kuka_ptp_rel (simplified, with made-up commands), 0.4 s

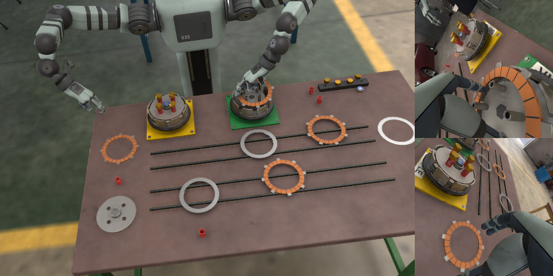R joints 158 73 32 91 69 -43 -127, 428 -404 158, -1 0 -100, 50 87 -1, 74, tips 13 -4 104, 20 83 105, 5 83 105, -8 33 55. L joints 150 61 30 129 32 -24 -104, 390 194 105, 12 3 -99, -14 99 1, 81, tips 14 11 103, 17 -84 106, 2 -102 101, -8 -34 56. Torso joints 660. Base. Camera 1363 12 1052, -63 -1 -78, 9 99 -9

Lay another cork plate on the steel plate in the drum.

R: PTP_REL {A1 0.04, A2 0.02, A3 0.02, A4 0.06, A5 0.03, A6 0.03, A7 0.04}
L: PTP_REL {A1 0.00, A2 2.64, A3 -0.82, A4 2.05, A5 -1.56, A6 3.68, A7 -3.03}
